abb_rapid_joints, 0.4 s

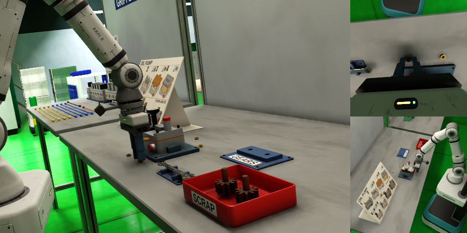R joints -19 18 131 0 31 4, 421 122 21, 0 0 -100, -26 97 0, 22. Torso joints 442. Camera 355 -971 301, 16 97 -17, 97 -18 -13
MoveAbsJ [-18.7,17.6,131.3,-0.1,31.0,3.5], vmax, fine, tool0;
g_MoveTo 21.7;
Set_torso [441.5];

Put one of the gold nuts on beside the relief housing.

MoveAbsJ [-18.7,18.6,131.5,-0.1,29.8,3.5], vmax, fine, tool0;
